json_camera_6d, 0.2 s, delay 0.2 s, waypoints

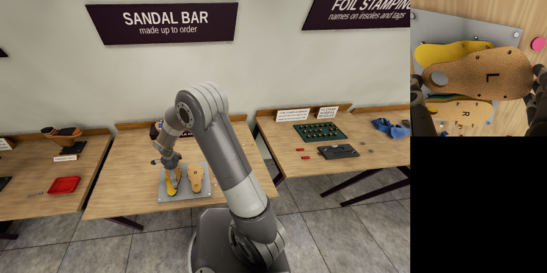R -196 212 868, 0 64 77, -22 -75 62, 152, tips 0 -110 165, 30 102 170, 0 108 167, -30 101 171. Base. Camera 1702, 0 -65 -76
{"arm": {"position": [-0.196, 0.212, 0.868], "rotation": [-0.976, 0.168, -0.137, -0.217, -0.750, 0.624], "gripper": 0.152, "thumb": [0.000, -0.110, 0.165], "index": [0.030, 0.102, 0.170], "middle": [0.000, 0.108, 0.167], "ring": [-0.030, 0.101, 0.171]}, "base": [0.000, 0.000, 0.000]}

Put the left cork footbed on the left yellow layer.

{"arm": {"position": [-0.190, 0.233, 0.850], "rotation": [-0.998, 0.055, -0.035, -0.065, -0.764, 0.641], "gripper": 0.152, "thumb": [0.000, -0.103, 0.169], "index": [0.030, 0.102, 0.170], "middle": [0.000, 0.098, 0.173], "ring": [-0.030, 0.101, 0.171]}, "base": [0.000, 0.000, 0.001]}
